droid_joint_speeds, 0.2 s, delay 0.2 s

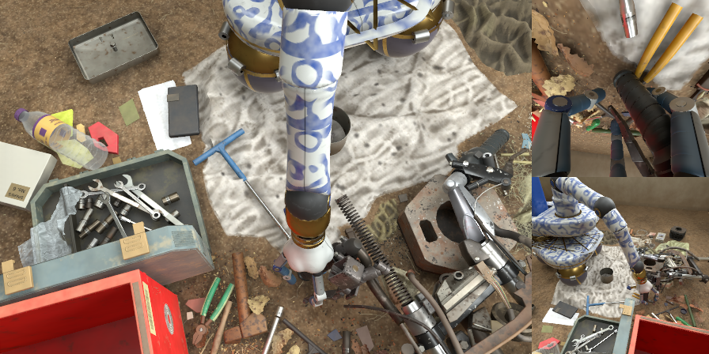R joints 31 94 9 60 -4 6 -94, 615 -239 49, 37 -7 -93, 41 91 10, 60, tips 0 -33 145, 33 24 148, -38 13 146. Torso joints 49. Camera 750 -338 991, -37 8 -93, 29 96 -3

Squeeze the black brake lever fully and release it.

[0.06, 0.04, 0.03, -0.16, -0.03, 0.12, -0.04, 0.00, 0.000, -0.013, -0.002, 0.010, 0.000, 0.000, -0.048, 0.039, -0.017, 0.000]
